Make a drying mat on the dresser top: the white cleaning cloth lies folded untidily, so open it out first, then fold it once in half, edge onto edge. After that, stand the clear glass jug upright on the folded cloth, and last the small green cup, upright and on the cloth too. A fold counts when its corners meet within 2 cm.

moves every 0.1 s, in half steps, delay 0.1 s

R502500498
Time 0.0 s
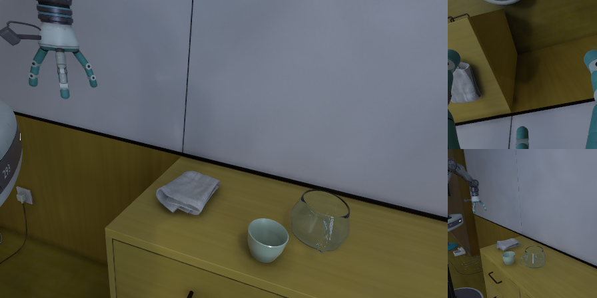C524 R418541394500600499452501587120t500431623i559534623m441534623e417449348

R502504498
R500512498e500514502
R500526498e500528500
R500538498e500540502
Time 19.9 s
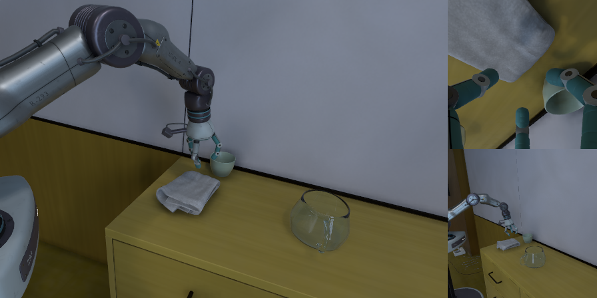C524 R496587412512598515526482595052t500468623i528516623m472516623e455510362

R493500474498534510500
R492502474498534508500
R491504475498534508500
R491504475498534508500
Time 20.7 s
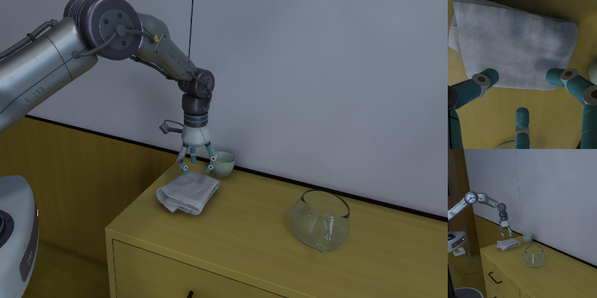C524 R493588402506600507572491569052t500468623i528516623m472516623e455507359

R493506478497534505500
R493506476497534505500
R493506476497536505500
R493508478497536505500
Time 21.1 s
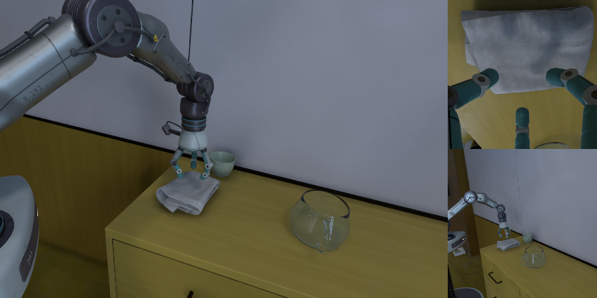C524 R491590397503600503590496544052t500468623i528516623m472516623e456505357

R493508478497534503500
R494506480497530503500
R495504485497524503500
R495502487500516502500
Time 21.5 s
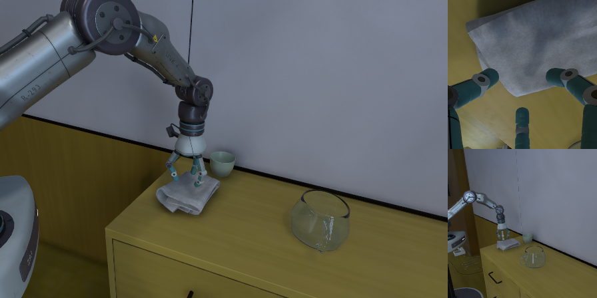C524 R490592393500600500598499521052t500468623i528516623m472516623e456505356

R498500491500508500500
hold
hold
hold
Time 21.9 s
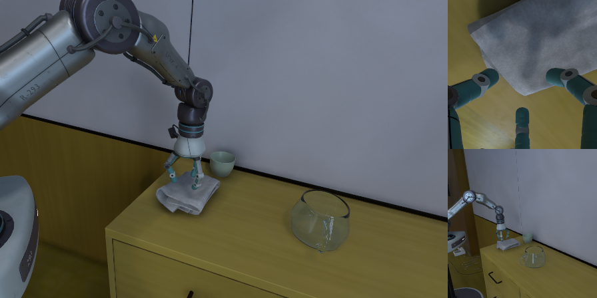C524 R489592392500600500599500516052t500468623i528516623m472516623e456505356

hold
R498512498
R498526500
R498532500
R498532498
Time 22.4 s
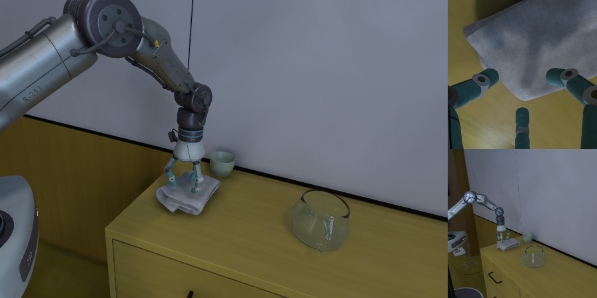C524 R489597392500600500599500516052t500468623i528516623m472516623e457507357

R498532498
R498528498
R498516498
R498504498
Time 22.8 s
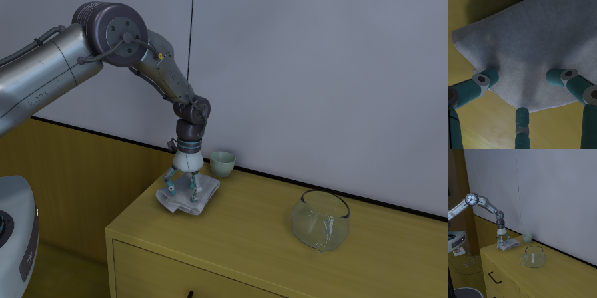C524 R489603392500600500599500516052t500468623i528516623m472516623e458509359

hold
hold
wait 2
R500504498
R500508498
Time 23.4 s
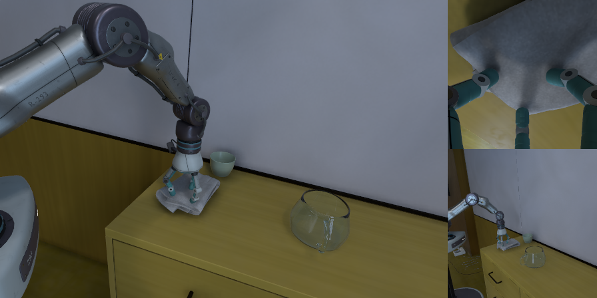C524 R489603392500600500599500516052t500468623i528516623m472516623e458509359

R498508498
R498508498
R500508498
R500508498t500499501i500500501
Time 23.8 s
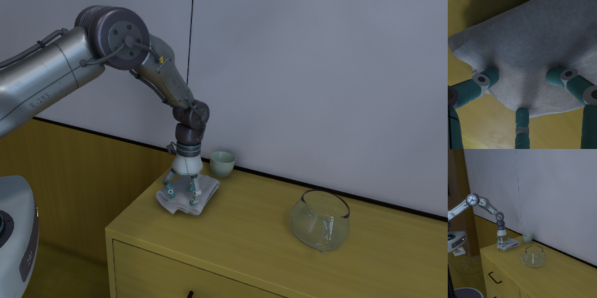C524 R489605392500600500599500516052t500468623i528516623m472516623e459510359

R498510498
R498510498
R500498498
Ri501501500
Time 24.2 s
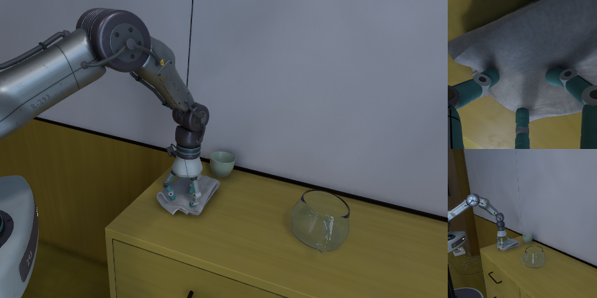C524 R489606392500600500599500516051t500468623i528516623m472516623e459511360

hold
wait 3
Rt500505500i497498500m504498500
Ri496498500
Rt500505500
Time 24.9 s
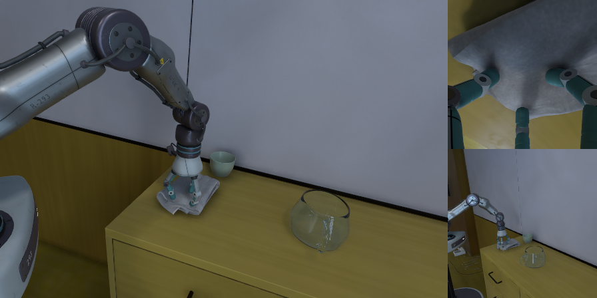C524 R489605392500600500599500516049t500469623i527516623m473516623e459511360

Rt500505500i496498500m504498500
Rt500505500i496498500m504498500
Rt500506500i496498500m504498500
Rt500506500i501500500m504498500
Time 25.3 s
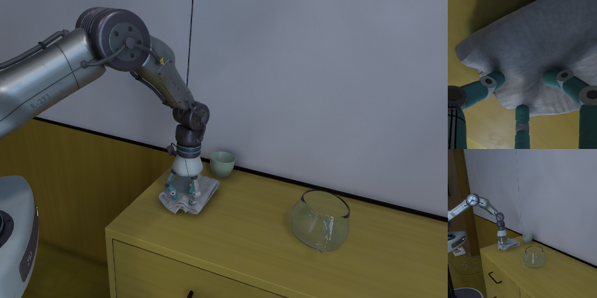C524 R489605392500600500599500516040t500475624i524514623m477513623e459511360

Rt500506500m504498500
Rt500506499m504497500
Rt500506499m505497500
Rt500506500m505497500
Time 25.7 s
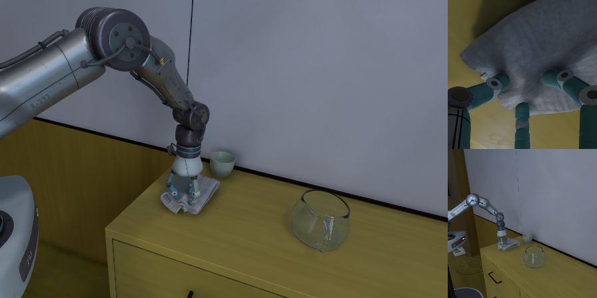C524 R489605392500600500599500516035t500480623i525515623m480512624e459511360

Rt500506500m505497500
Rt500506499m506497499
Rt500507499m506496499
Rt500507499m506496499
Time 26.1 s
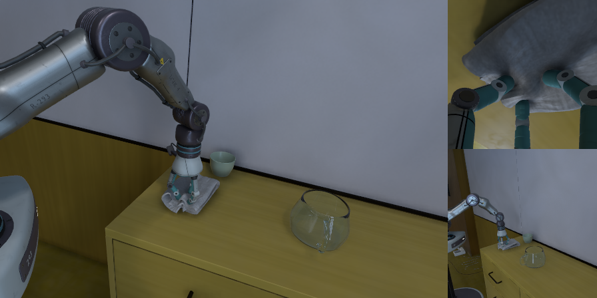C524 R489605392500600500599500516030t500484624i525515623m483510624e459511360

Rm506497499
Rt500506499m506496499
Rt500502499m505497499
Rt500515492i483490494m519489489
Rt500527481i468481481m533481472
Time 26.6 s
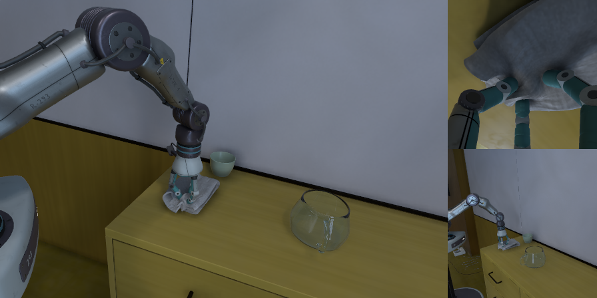C524 R489605392500600500599500516023t500489624i524514622m486508624e459511360

Rt500534472i460477468m539478457
Rt500531474i471483474
Rt500530475i476486479m536479460
hold
Rm536479460
hold
R498492498
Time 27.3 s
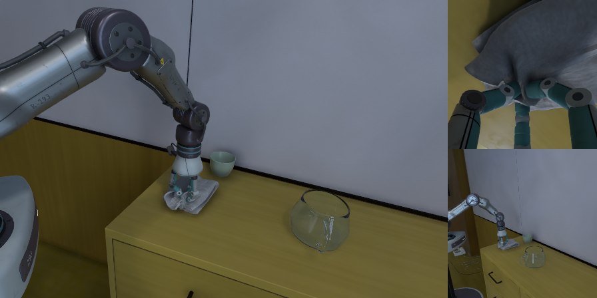C524 R489605392500600500599500516007t500493621i509505617m489506622e459511360

R498472498
R501448496500498500500
R504426493500490500500
R508420490500482500500
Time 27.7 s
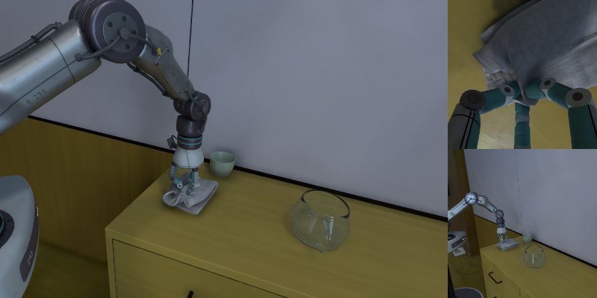C524 R489598392500600500598500518007t500493621i509505617m489506622e457508358

R511428486500472500500
R514440483500466500500
R516450481500464500500
R516458481500462498500
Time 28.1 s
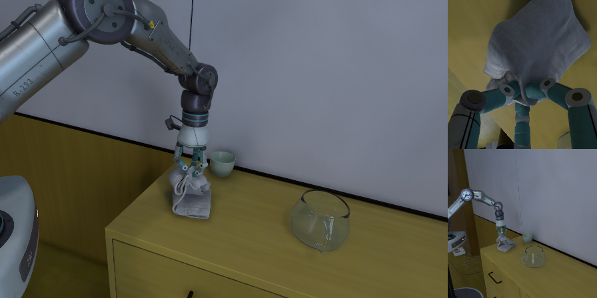C524 R492583389500600500592500538006t500493621i509505616m489506622e455501353

R516460481500462498500
R515460481500464500500
R516460483500464500500
R516460481500462498500
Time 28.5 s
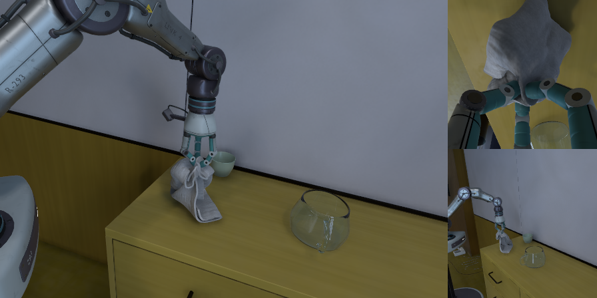C524 R495574385501600501578499562006t500493621i508505616m490506622e454498349

R516460481500462498500
R516460481500464498500
R517460479500464498500
R517458477500462500500
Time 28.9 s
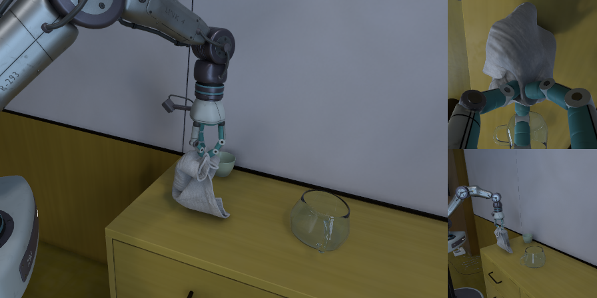C524 R500565381502600501555498583006t500493621i508505616m490506622e454496345

R519456478498462500500
R522458476500462498500t500531475
R522458474500462498500
R522456474500464498500
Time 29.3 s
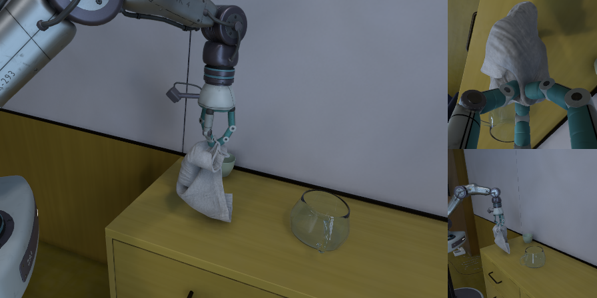C524 R504557377503600502533498595006t500493621i508505616m490506622e455495343

R524456475498464498500
R524458473498462498500
R524458473498462498500m535480460
R522458474498464498500
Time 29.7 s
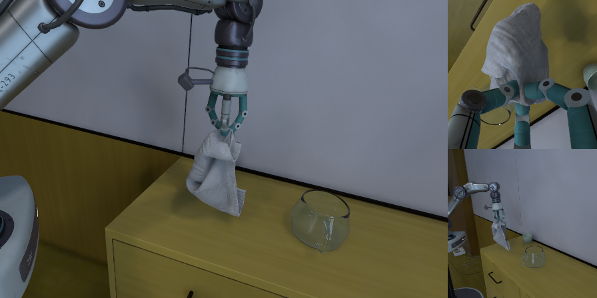C524 R509547372503600502505498600005t500492622i508505616m491505622e458496341

R522460476498466498500
R519464478498468498500
R515472481498476500500t500532474
R509482486500484500500
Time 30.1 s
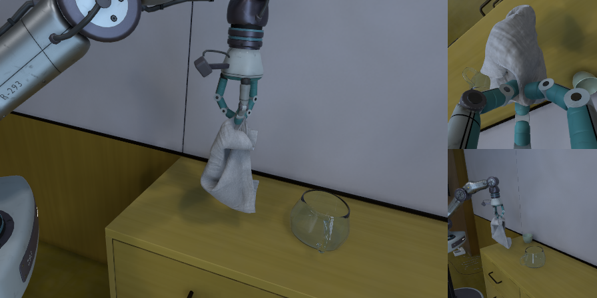C524 R514539367504600502479499598005t500492622i508504616m491505622e464500340

R504492493
hold
R498498498500500500500
hold
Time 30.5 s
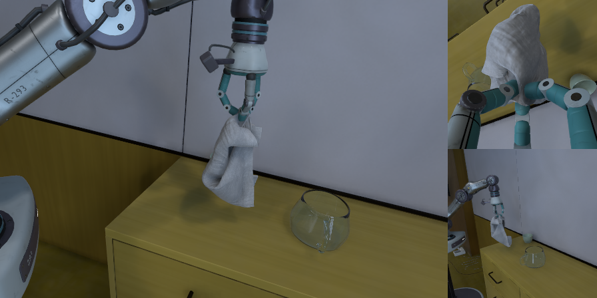C524 R514538367504600502476499597005t500492622i508504616m491505622e464501340

hold
hold
hold
R499500496
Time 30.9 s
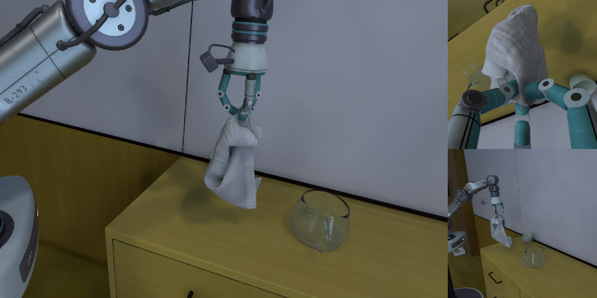C524 R514538367504600502476499597005t500492622i508504616m491505622e464501340

hold
R498500498
hold
hold
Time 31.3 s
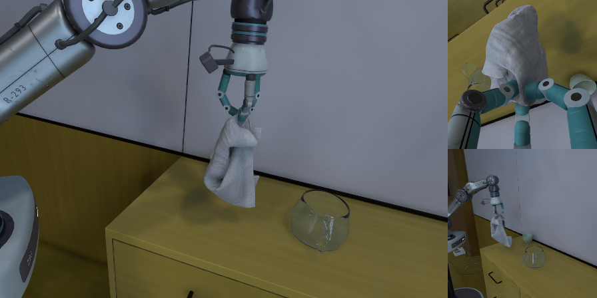C524 R514538367504600502476499597005t500492622i508504616m491505622e464501340

hold
hold
hold
hold
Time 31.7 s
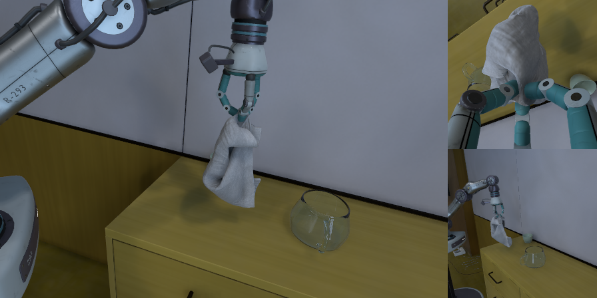C524 R514538367504600502476499597005t500492622i508504616m491505622e464501340

hold
hold
hold
hold
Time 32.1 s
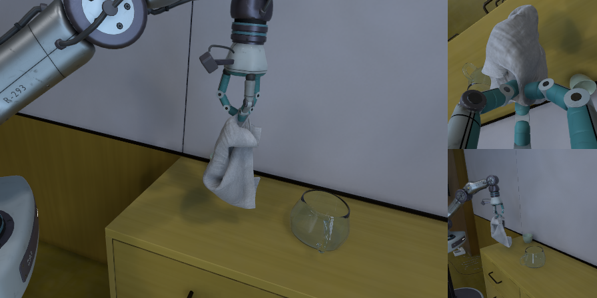C524 R514538367504600502476499597005t500492622i508504616m491505622e464501340

hold
hold
hold
hold
hold
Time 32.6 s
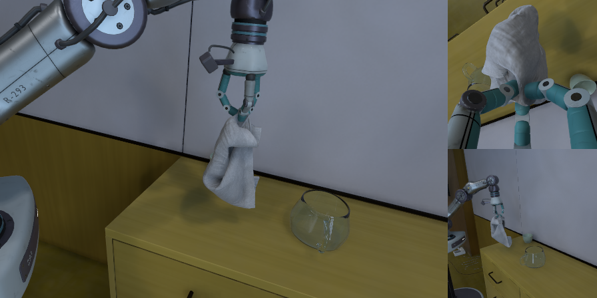C524 R514538367504600502476499597005t500492622i508504616m491505622e464501340

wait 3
R505508515503498497500
R509518535506498493500
R512524550506500491500
R514528556508500490500
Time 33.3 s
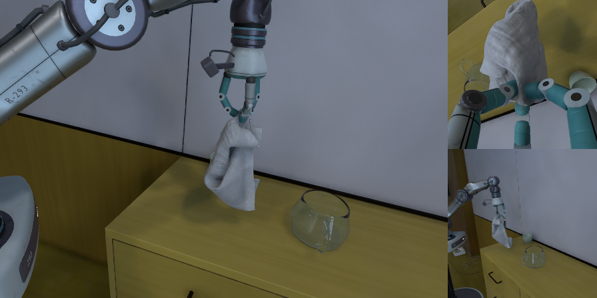C524 R515540370507600504475498597005t500492622i508504616m491505622e464502341

R513526552508500490500
R508518537506500493500
R504508519m535480460
R501500504502500498500
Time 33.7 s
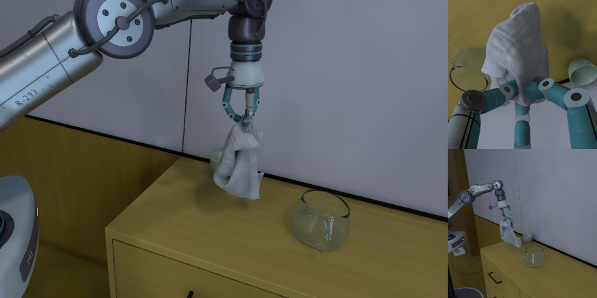C524 R518545381513599508476495597005t500492622i508504616m491505622e464505346

hold
R498498498
hold
Rt500506499i492495501m519489485
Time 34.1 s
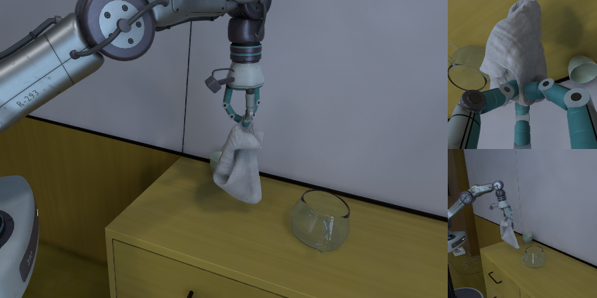C524 R518546382514599509476494597005t500492622i508504616m491505622e464505346

Rt500501501m490506500
Ri492496501m488507500
Ri493496499m487507501
Rm487507501
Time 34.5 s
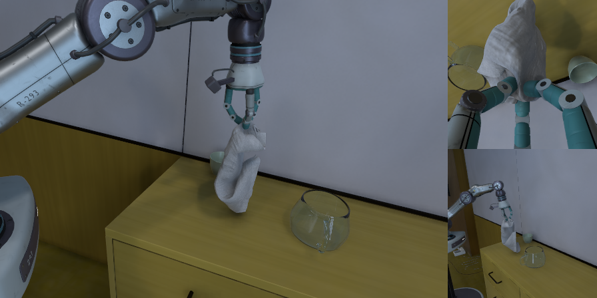C524 R518546382514599509476495597012t500488625i506504621m484509622e464505346

hold
hold
hold
hold
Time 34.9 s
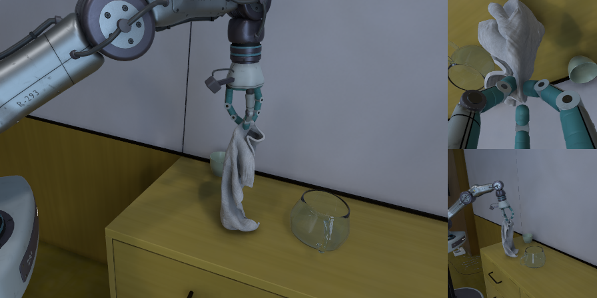C524 R518546382514599509476495597019t500487625i506504621m475514623e464505346

hold
hold
hold
hold
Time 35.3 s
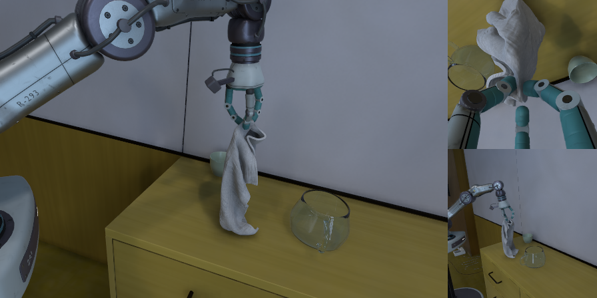C524 R518546382514599509476495597020t500487625i506504621m474515623e464505346

hold
hold
hold
hold
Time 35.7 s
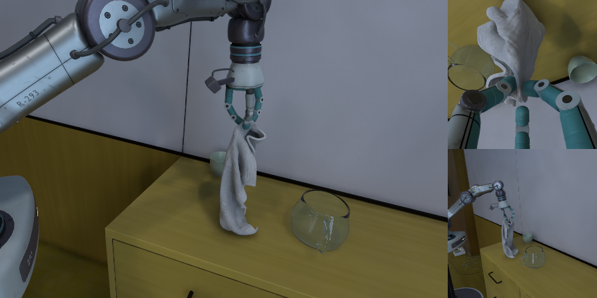C524 R518546382514599509476495597020t500487625i506504621m474515623e464505346

R497478487502500498500
R493458478503500495500
R490446471504500493500
R490442469504500493500
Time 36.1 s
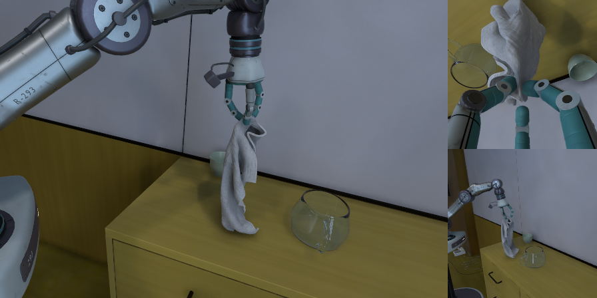C524 R518542381516598510475494597020t500487625i506504621m474515623e463502344

R492446472503500495500
R495458478503500495500
R497476487
hold
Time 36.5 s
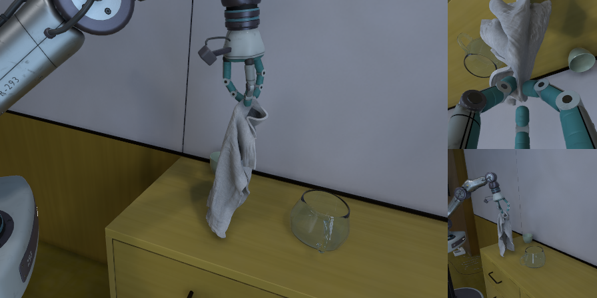C524 R516531376520597512475493597020t500487625i506504621m474515623e459497341

hold
R501500496
hold
hold
